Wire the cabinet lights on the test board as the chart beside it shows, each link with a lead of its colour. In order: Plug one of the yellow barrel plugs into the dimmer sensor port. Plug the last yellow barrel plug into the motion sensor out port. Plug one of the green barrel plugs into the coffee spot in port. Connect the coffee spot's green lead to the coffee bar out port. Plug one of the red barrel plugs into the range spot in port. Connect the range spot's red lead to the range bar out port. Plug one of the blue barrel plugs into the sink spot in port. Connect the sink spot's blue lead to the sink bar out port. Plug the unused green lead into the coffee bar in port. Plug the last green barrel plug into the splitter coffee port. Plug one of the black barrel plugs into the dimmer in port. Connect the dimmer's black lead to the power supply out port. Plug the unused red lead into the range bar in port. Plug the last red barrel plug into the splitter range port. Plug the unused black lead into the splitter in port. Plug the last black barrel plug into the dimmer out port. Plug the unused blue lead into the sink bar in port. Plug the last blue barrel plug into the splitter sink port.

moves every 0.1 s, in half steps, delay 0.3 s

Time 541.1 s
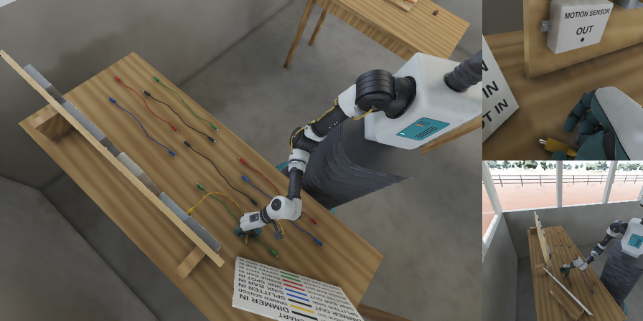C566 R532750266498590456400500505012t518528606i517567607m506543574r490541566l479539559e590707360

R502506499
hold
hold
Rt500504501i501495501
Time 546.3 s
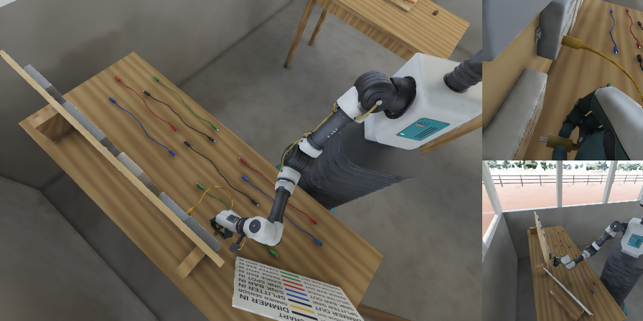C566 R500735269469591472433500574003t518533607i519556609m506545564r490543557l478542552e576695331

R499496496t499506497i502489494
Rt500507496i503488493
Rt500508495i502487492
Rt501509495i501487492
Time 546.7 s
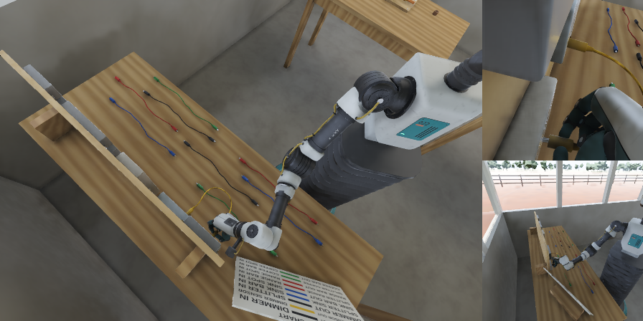C566 R499734268468591472434500575002t516533607i518556609m506545563r490543556l478542551e576693329

Rt501510494i503485491
R501496498t502513492i503484489
R501496496500504500500t503520487i505478483m500500501r500500501l501500501
R498494492500506500500t503523485i505476480
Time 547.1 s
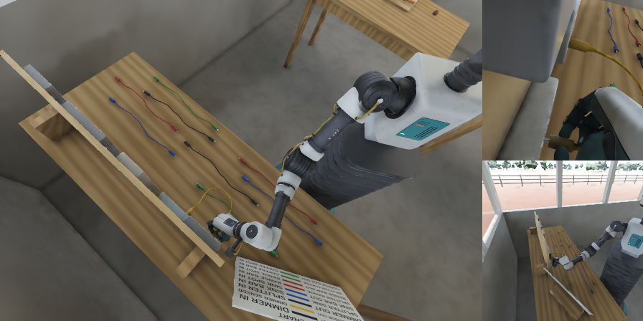C566 R498734267468591472434500575002t516533607i519555609m506545563r490543556l478542551e576693329

R494494487501508502500i506475480l501500500
R493494483499510502500m500500499r500500499
R494494481498510501500
R495496483500508500500
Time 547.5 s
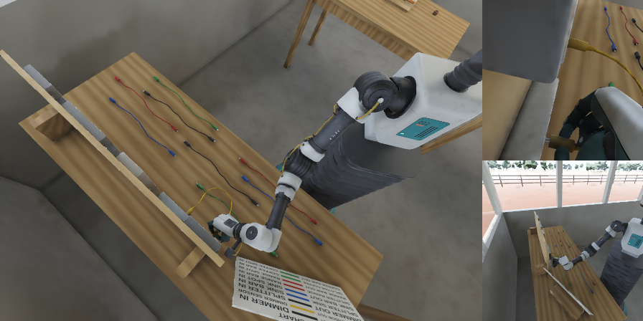C566 R498734267467591473437500577001t515534607i519555608m506545564r490543557l478542551e576692326

R495496485500504500500
R494498487498502501500
hold
hold
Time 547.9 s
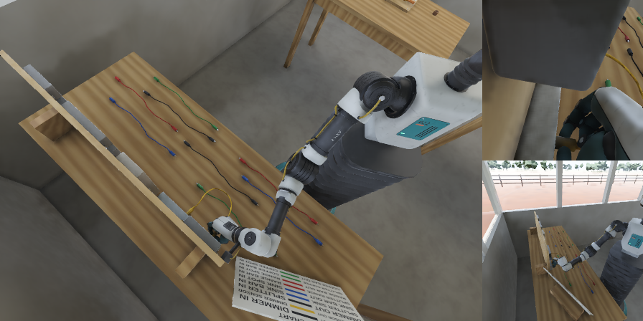C566 R497734266465591476442499582001t513535606i519556609m506545562r490543556l478541551e576689321

R497498490500492500500
R499496496500486500500t508522485i506475482
R500496500500484500500
R503496503500484500500
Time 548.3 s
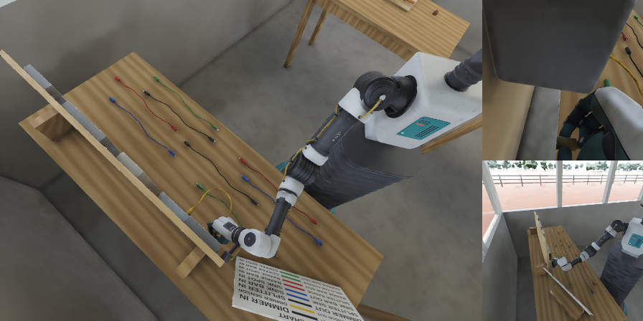C566 R497734266465590476443500582001t513535606i519556609m506545562r490543556l478541551e576689322

R503496503500488500500
R503496503500494500500
R503496503
R503496503500498500500t503521485i505477483r500501500
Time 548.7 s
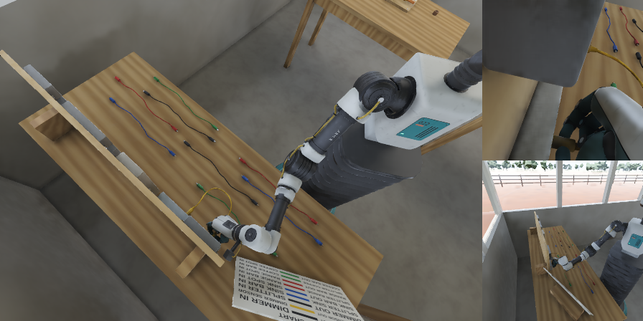C566 R498734266468590472434500575001t515534607i519555609m506545562r490543556l478541551e576693327

Rt502517488i504481487m500501499r500501499l500501499
Rt502513491i503484490m500501498
Rt501510493i502486492m500501499
hold
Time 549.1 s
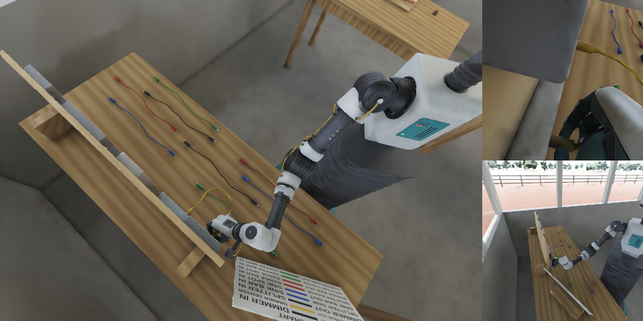C566 R498734266468591472432500574001t516534607i519555609m506545562r490543556l478542551e575693328

R502496501m500500501l500500501
R499496498t501513491i502484490
R499496496t500507496i500491495
Rt501500500i501500500m500500499l500500499
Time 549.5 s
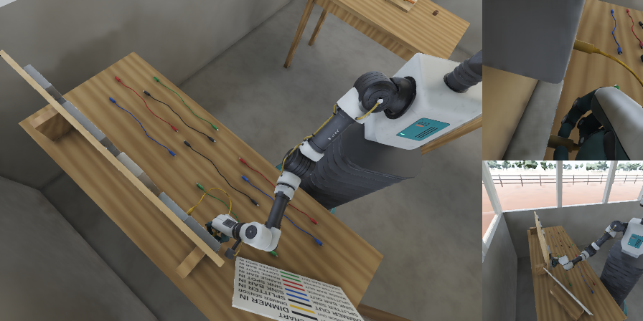C566 R498734267469591472432500574002t517533607i520555609m506546561r490543555l478542550e575693328

Rt501498500i501502500
Rt501495500i501504500
Rt500490500i499511499m500499503r500499502l501499502
Rt500490501i498512499m500497507r500499504l501499503
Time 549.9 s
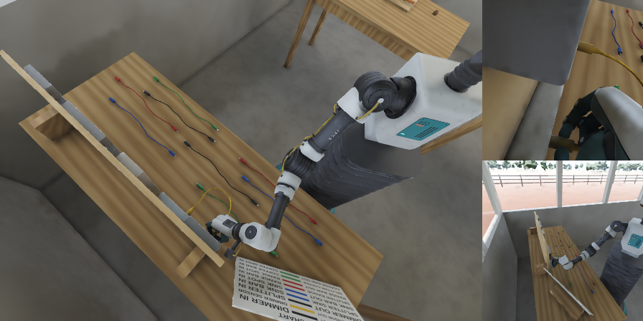C566 R498734266468591472432500574003t516533608i520557610m506546561r490543555l478542550e575693328

Rt501499499i498507499m500500507r500498507l501498504
Ri498501499m500501507r500499504l501498506
R505492503m500500506r500497504l500499504
R506488505i499498500m500499505r500498504l500500503
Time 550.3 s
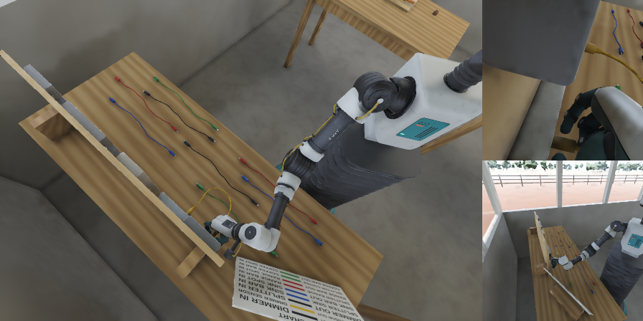C566 R497734266469591472432500574018t516523608i519568608m506544566r490542558l478541552e575693328

R509480508t500501500m500499503l500500502
R513470515500498500500
R519466521498492501500m500500501r500501501
R526470530499484502500r500501501l500500501
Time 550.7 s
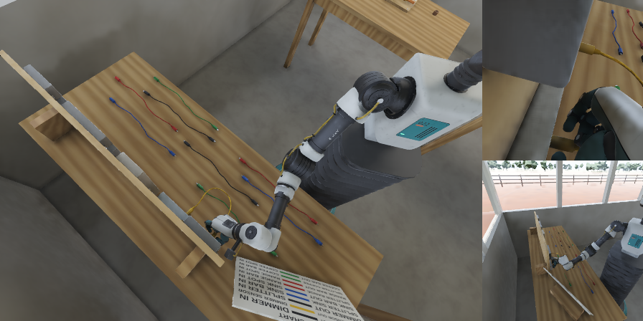C566 R498733266469591472432500574013t517527606i517567608m506544573r490539564l478540557e575693329

R532474538499476502500
R536482544496470501500
R534488544496468501500l501499501
R533490540497470503500
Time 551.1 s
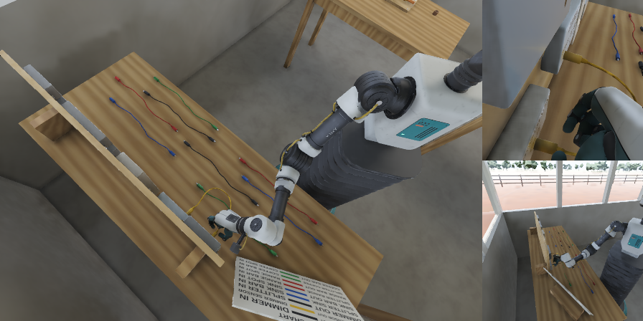C566 R502727271470590468426499568012t517527607i517566608m506544574r490540566l478540559e574698342

R526490530497476503500
R518494520498484501500
R511496509
R505496503500498500500
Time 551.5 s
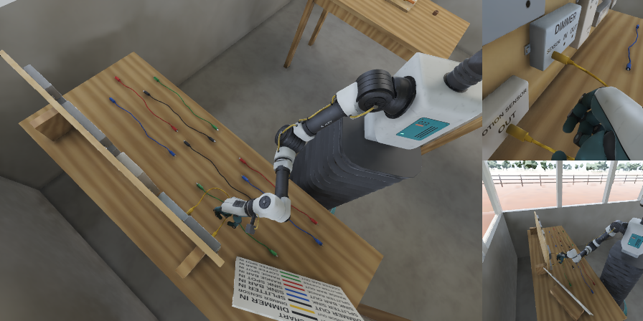C566 R509725280477589460413499549012t517527607i517566608m506544574r490540566l479539560e570698363

hold
R502498499
hold
hold
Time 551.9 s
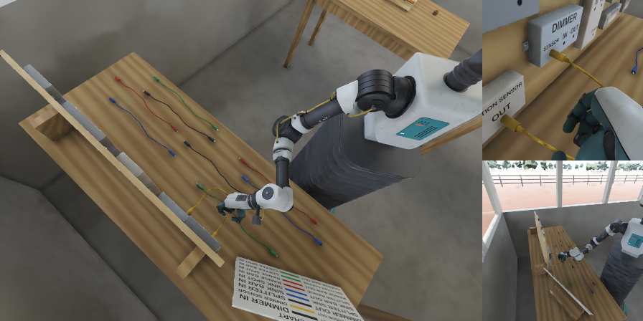C566 R511725282479588458411500545012t517527607i517566608m506544574r490540566l479539560e569697366

R506498498500496500500
R511500495500490500500
R520502490500484500500
R529504485500476500500
R536508481502470499500
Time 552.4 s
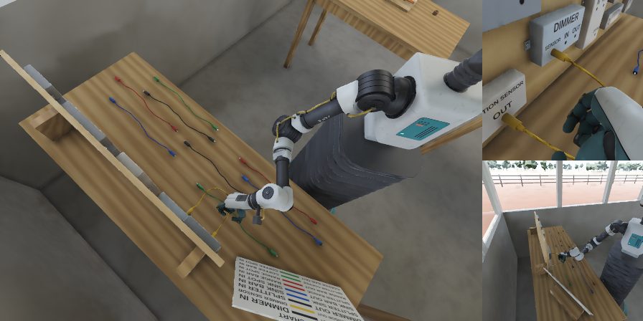C566 R512725281480588457409500542012t517527607i517566608m506544574r490540566l479539560e569697367

R541510477502466499500
R541508477500466500500
R541508477500464500500
R541508477500464500500
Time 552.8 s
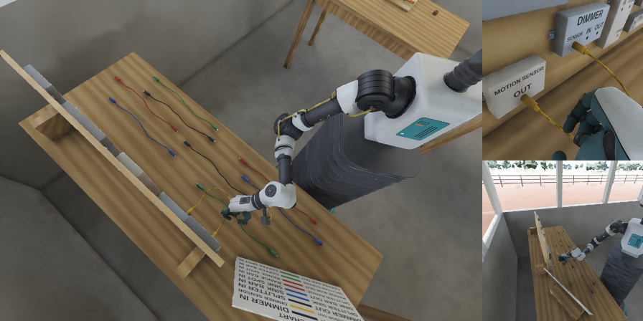C566 R519727277490589455402500522012t517527607i517566608m506544574r490540566l479539560e572699370

R541510477500464500500
R541510477500464500500
R541510475502464499500
R541508475502464499500
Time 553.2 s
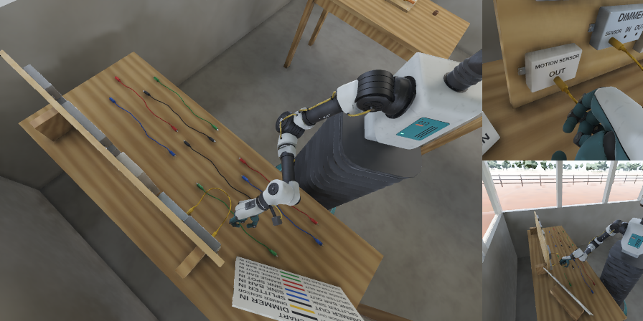C566 R528730273502589454400499495012t517527607i517566608m506544574r490540566l479539560e574700373

R541508475500464500500
R541510477500464500500
R541510477500466500500
R541508475500466500500
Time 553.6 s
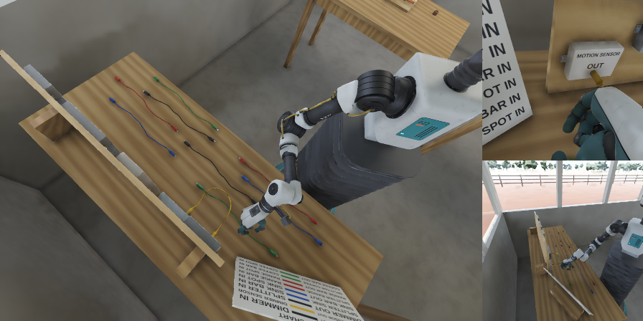C566 R537732268514589457405500468012t517527607i517566608m506544574r490540566l479539560e576701374

R541508475500464500500
R543508475500464500500
R541508475500466500500
R537508478502468499500
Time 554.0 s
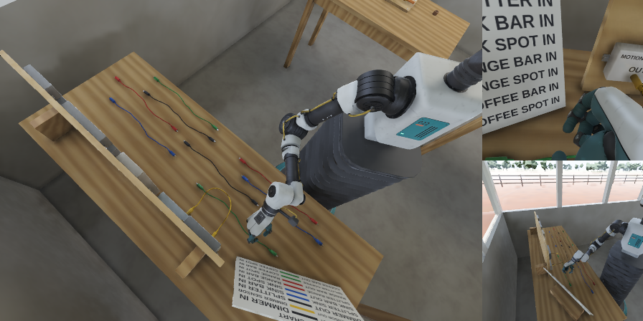C566 R546735263524590463417500445012t517527607i517566608m506544574r490540566l479539560e578702372

R532506480502472499500
R523504487500480500500
R514502492500488500500
R508498498
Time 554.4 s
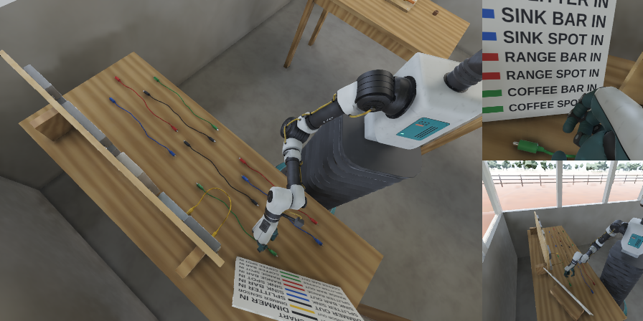C566 R554737258533590470432500427012t517527607i517566608m506544574r490540566l479539560e579703368

hold
R502498501
R502498499
hold
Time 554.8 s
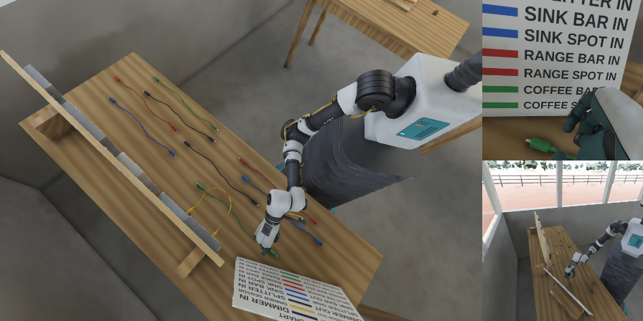C566 R556738257534590472436500423012t517527607i517566608m506544574r490540566l479539560e580703367

hold
R503502497500498500500
R506510492
R509522483501498502500
R513530475499496502500
R515536475498494501500
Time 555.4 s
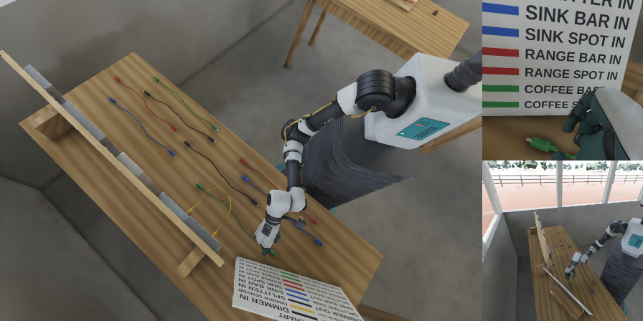C566 R557739257535590473437501423012t517527607i517566608m506544574r490540566l479539560e581704366

R513538480
R508534485501498502500
R506530492
R503522497
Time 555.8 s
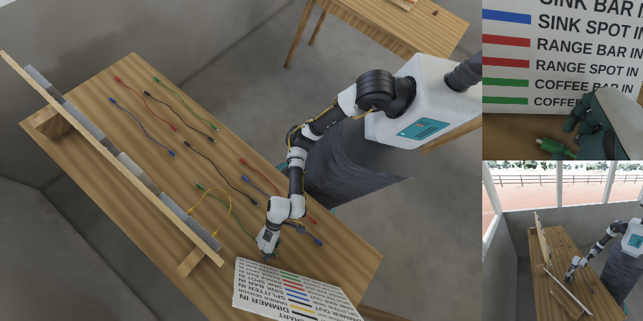C566 R559747252535590473439500421012t517527607i517566608m506544574r490540566l479539560e586706360

R502518499
R502512499
R502506499
R502504501500500500500
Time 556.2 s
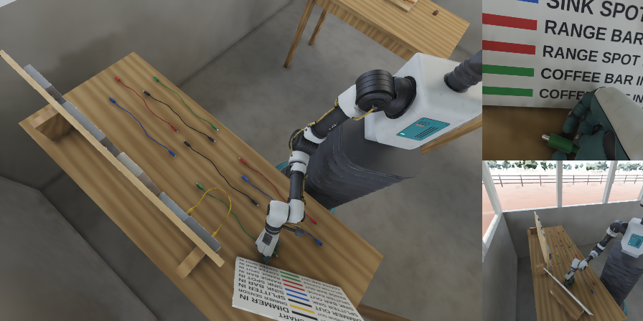C566 R560753250534590474440500420012t517527607i517566608m506544574r490540566l479539560e589707357

hold
hold
Rt500505500i501495500
hold
Ri501495500
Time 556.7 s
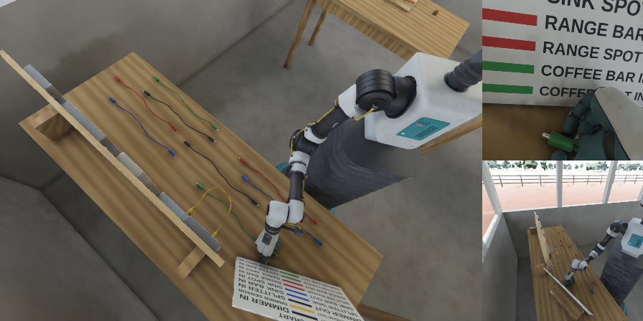C566 R560753250534590473440499420012t518528606i517566608m506544574r490540566l479539560e589707357

Ri500495500
Ri500495500
Rt499498500i500495500
Rt499500500i500499500
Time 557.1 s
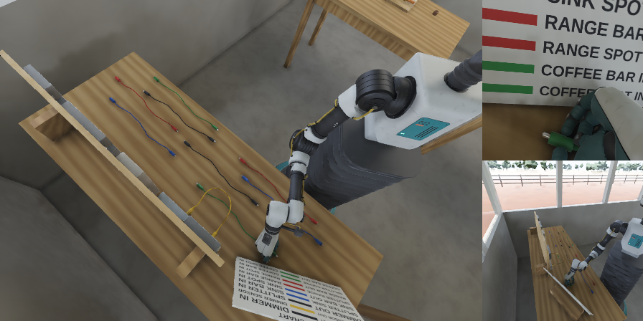C566 R560754250534590473440499420005t518532606i518560608m506544574r490540566l479539560e589707357

Rt500504498i501497498m500500498r500500498l500501498
R503504503t500508497i501494496m500500497r500500497l500500497
Rt500508497i501493496m500500497
Rt500508497i501491496m500500497r500500497l501500497
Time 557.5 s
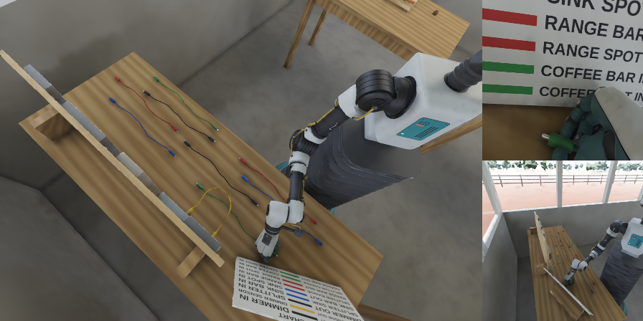C566 R560754250534590473440499420004t518532606i518558608m506544574r490540565l479539559e589707357

Rm500500497r500500497
Rm500500497l501501498
Rm500500497r500500497l500500498
hold
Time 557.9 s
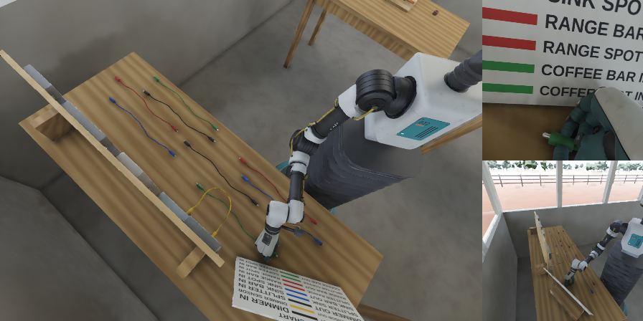C566 R560754250534590473440499420001t518534605i518557607m507544570r491540561l479539555e589707357

R501498502m500500497r499500497l500500498
R501488502499500498500
R502468501i502491496m500500497r500501498l500501498
R502444499497500497500t501505498i501494497m500501498
R500426500496500493500t501502499i501496498m500501498l500501499
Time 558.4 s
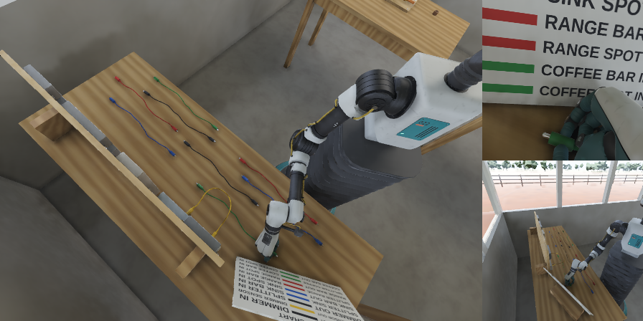C566 R560753250535590473440500420001t518534606i518557607m507544566r490540558l479540553e588707358

R498412501495502491500r499502499l500501500
R495402497493504492500
R492396494491508490500m500500501
R489394493490512488500
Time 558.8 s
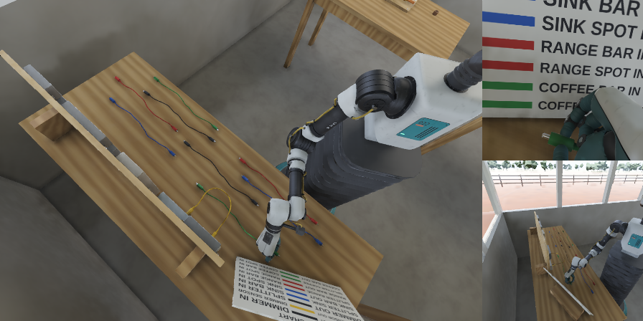C566 R559741250538588471439500421002t518534606i518558608m507545563r491541557l478541551e583704360

R487392491490516488500
R486390489490516488500
R486392489488516489500
R486392489488516489500
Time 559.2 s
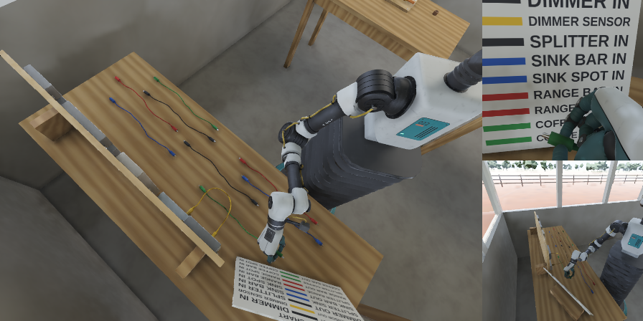C566 R557719249542583462433500425002t518534606i519558608m507545564r490542556l478541551e572699362

R486392489488516489500
R486390489486516489500
R486390489487518491500
R486390489487518491500
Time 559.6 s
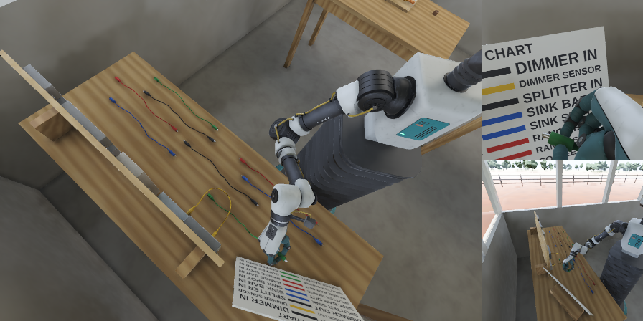C566 R554695246543575450425500434002t518534606i519558608m507545564r490542556l478541551e561692360

R486392489487516491500
R486390489487516491500
R486390489485516492500
R488396489485516492500
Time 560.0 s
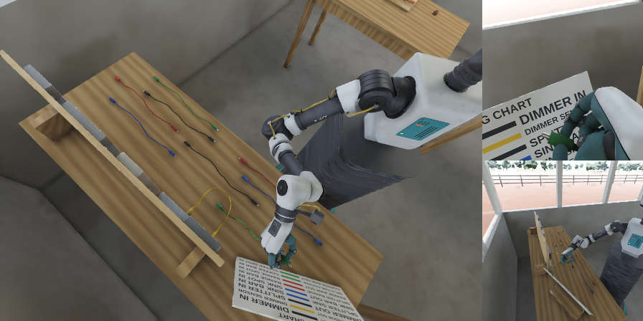C566 R550672244541567438417499445002t518534606i519558608m507545564r490542556l478541551e553683356

R491404490488516493500
R493424492491512497500
R496446493493508498500
R499468496496504499500
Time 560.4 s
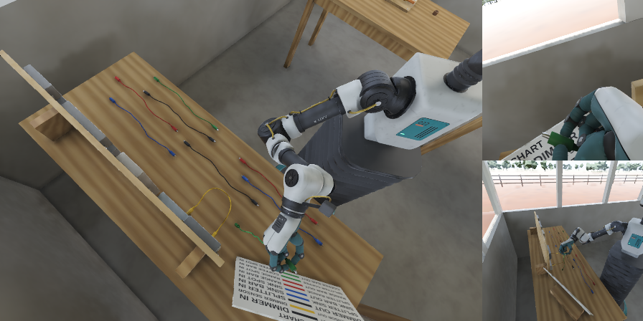C566 R546649241537557427411500455002t518534606i519558608m507545564r490542556l478541551e551679345

hold
hold
hold
hold
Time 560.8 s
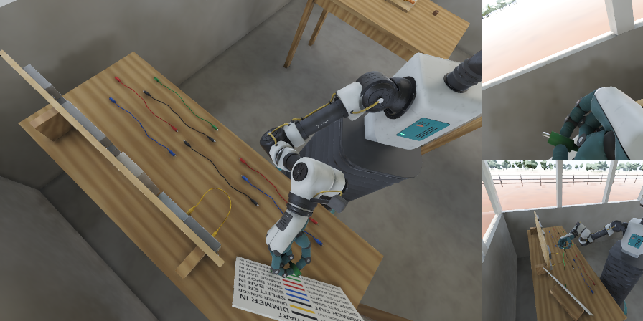C566 R545639240534553422408499460002t518534606i519558608m507545564r490542556l478541551e552677339

hold
hold
R506496500
hold
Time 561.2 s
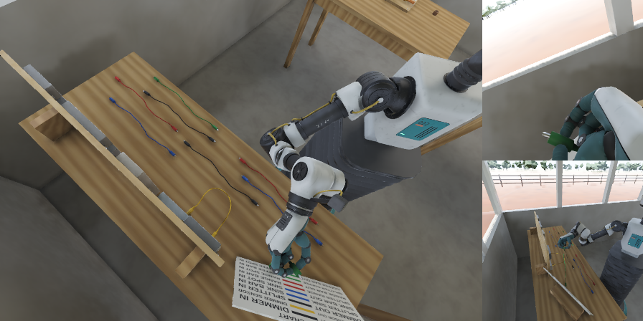C566 R545640240534553422408499460002t518534606i519558608m507545564r490542556l478541551e552678339

hold
hold
R504496499
B500499500
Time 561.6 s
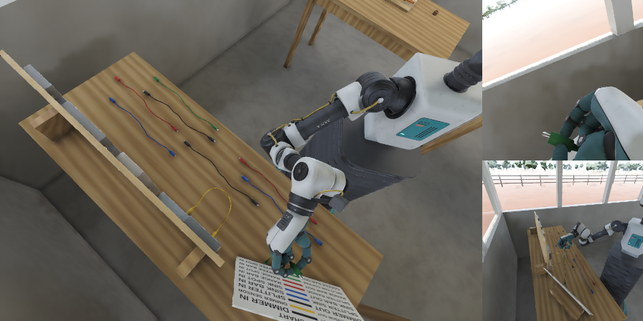C566 R545640240534553422408499460002t518534606i519558608m507545564r490542556l478541551e552678339

B499497499
B498494498
B497491498
B496488497
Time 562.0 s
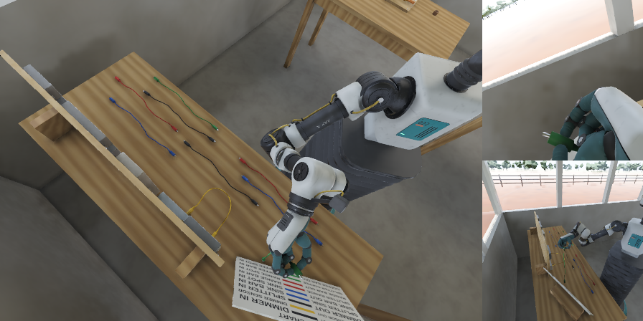C566 R545640240534553422408499460002t518534606i519558608m507545564r490542556l478541551e552678339

B494485496
B493482495
B493479495
B492477494
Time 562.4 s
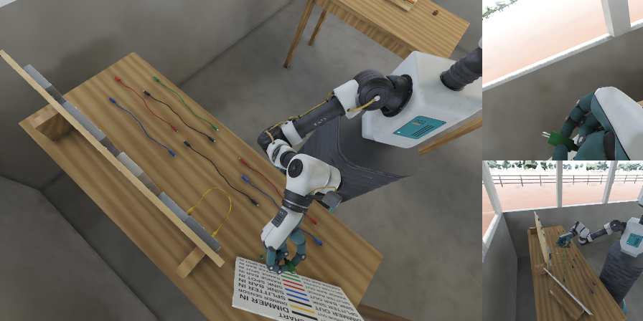C566 R540640243533553422408499461002t518534606i519558608m507545564r490542556l478541551e547678343

B491474494
B491472493
B490469492
B488468491
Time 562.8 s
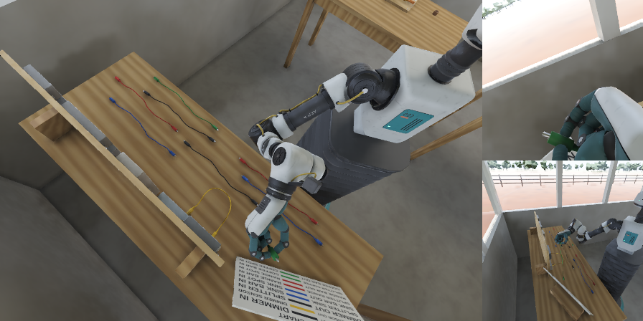C566 R529640250532553422407499462002t518534606i519558608m507545564r490542556l478541551e538678350

B487466491
B487464491
B487461491
B486460490
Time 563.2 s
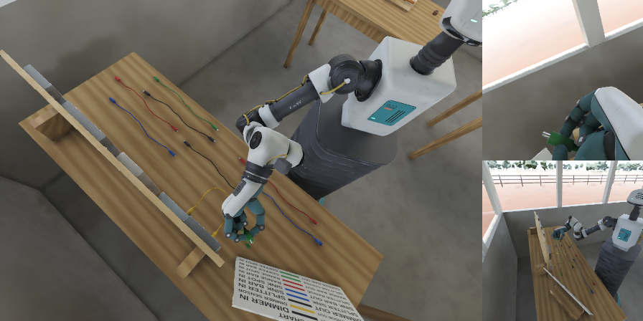C566 R514640261530553421406499465002t518534606i519558608m507545564r490542556l478541551e525678361

B486459489
B485458489
B485458489
B485457489
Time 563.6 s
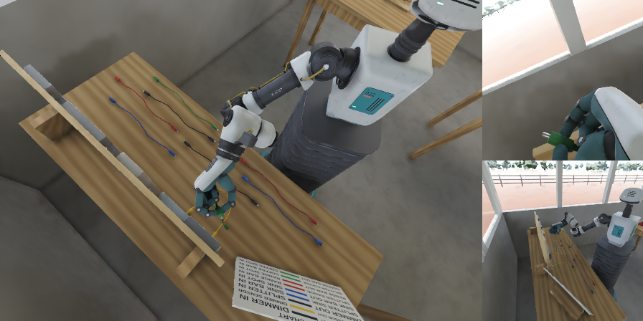C566 R496640275527553420405499467002t518534606i519558608m507545564r490542556l478541551e509678375

B484456489
B484456489
B484455488
B484454488
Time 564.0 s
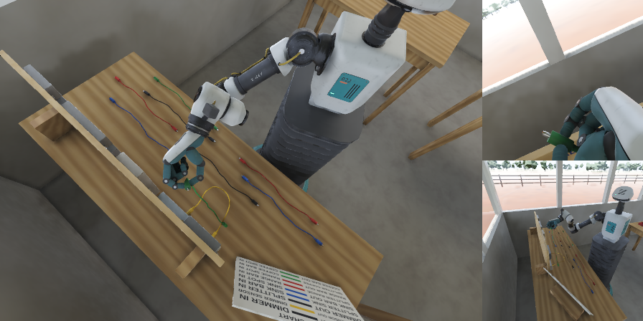C566 R477640291525553419404499471002t519534606i519558608m507545564r490542556l478541551e493678390

B484455489
B484456489
B485457489
B485457489
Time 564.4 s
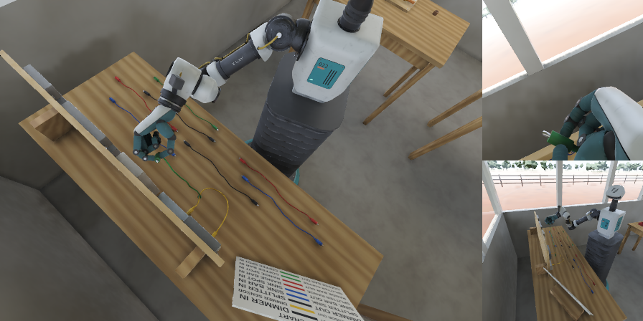C566 R457640309522553418403499474002t519534606i519558608m507545564r490542556l478541551e476678407

B485458489
B486459489
B486460490
B486462491
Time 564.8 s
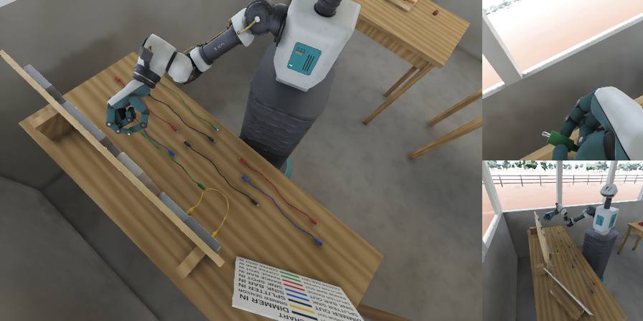C566 R438640326519553418403499477002t519534606i519558608m507545564r490542556l478541551e461678424

B487464491
R508494498 B488465491
B489468491
B489470492
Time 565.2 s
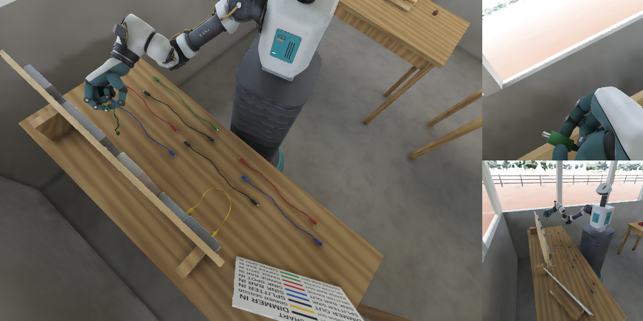C566 R421640343516553417402499480002t519534606i519558608m507545564r490542556l478541551e448678439

B490472493
B491474494
B492477494
B493479494
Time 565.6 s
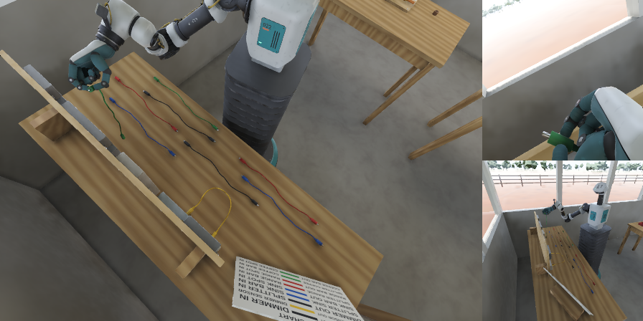C566 R409639356514553417402499483002t519534606i519558608m507545564r490542556l478541551e438678451

B494482495
B495485496
B496488497
B497491498
